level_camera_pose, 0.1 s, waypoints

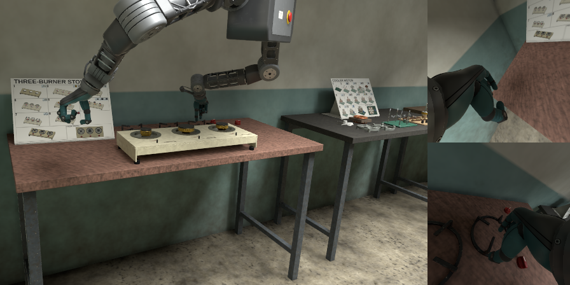R -55 415 1930, 0 100 -1, 25 1 97, 37, tips 15 11 124, 15 83 126, 6 43 74, -10 40 66. L -453 313 1218, 0 100 1, 100 0 -4, 18, tips 17 -24 106, 17 -71 107, 6 -43 74, -10 -40 66. Base. Camera 490, 2 27 96, 100 -6 0
R486604732500600499525501597037t500500500i500500500m500500500r500500500 L387578555500600501600500496018t500500500i500500500m500500500r500500500 B500500500

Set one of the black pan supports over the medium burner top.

R486610733500600500523500597037t500499500m500499500 L387578555500600501600500496019t501501500m500500499
